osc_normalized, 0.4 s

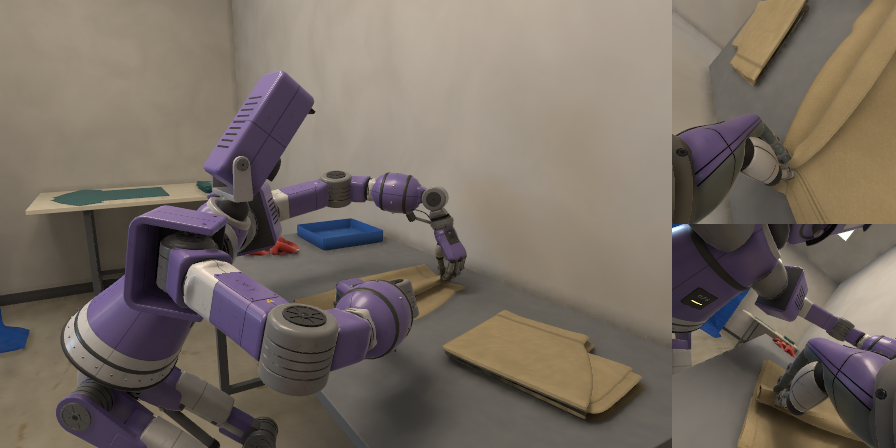R 359 -7 847, -27 48 -83, -41 72 55, 0, tips 13 36 124, 22 48 125, 3 49 126, -13 47 122. L 652 295 843, -4 38 -92, -50 79 35, 0, tips 17 -40 125, 21 -56 126, 5 -53 125, -13 -47 121. Base. Camera 383 -943 1273, -3 97 -22, 100 3 -1

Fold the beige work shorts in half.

[0.041, -0.091, -0.059, 0.039, 0.033, 0.002, 1.00, 0.000, 0.000, 0.000, 0.000, 0.000, 0.000, 0.003, -0.007, -0.001, 0.000, 0.000, 0.000, 0.033, -0.062, -0.044, 0.077, 0.094, 0.012, 1.00, 0.000, 0.000, 0.000, 0.000, 0.000, 0.000, 0.000, 0.000, 0.000, 0.000, 0.000, 0.000, 0.000, 0.000, 0.000]
